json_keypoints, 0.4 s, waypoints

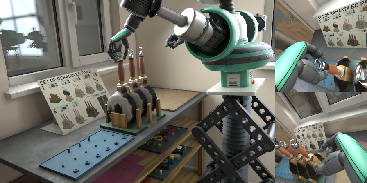R 389 -182 383, 1 88 -47, 100 -2 0, 21, tips 14 22 125, 15 72 126, 6 43 74, -10 40 66, -22 39 59. L 469 201 359, 0 -1 -100, -79 -62 1, 27, tips 15 -26 124, 24 -68 126, 6 -68 125, -10 -40 66, -21 -40 59. Base. Camera -275 1145 490, 55 -80 -25, -83 -56 -6
{"right": {"points": [387.2, -288.0, 440.0, 368.5, -182.0, 383.1, 409.5, -182.6, 383.2], "thumb": [14.3, 21.6, 124.9], "index": [15.5, 71.8, 125.9], "middle": [6.2, 43.2, 73.7], "ring": [-9.8, 40.3, 65.7], "little": [-21.5, 38.8, 59.2]}, "left": {"points": [469.3, 202.6, 479.2, 451.1, 186.4, 359.4, 487.8, 215.1, 359.0], "thumb": [15.3, -26.1, 123.9], "index": [24.2, -67.6, 125.8], "middle": [6.4, -67.6, 125.4], "ring": [-9.8, -40.3, 65.8], "little": [-21.4, -39.6, 59.2]}, "base": [0.0, 0.0, 0.000]}

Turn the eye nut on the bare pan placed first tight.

{"right": {"points": [387.6, -288.3, 440.2, 368.9, -182.3, 383.3, 409.9, -182.9, 383.3], "thumb": [14.5, 21.8, 124.9], "index": [15.4, 71.6, 125.8], "middle": [6.1, 43.3, 73.9], "ring": [-9.9, 40.0, 65.5], "little": [-21.4, 39.6, 59.0]}, "left": {"points": [469.4, 200.6, 479.5, 465.2, 181.1, 359.6, 474.7, 218.9, 359.5], "thumb": [15.3, -28.1, 124.5], "index": [23.5, -63.9, 125.6], "middle": [5.4, -65.8, 125.1], "ring": [-9.8, -40.2, 66.9], "little": [-20.6, -39.5, 59.3]}, "base": [0.0, -0.1, 0.000]}
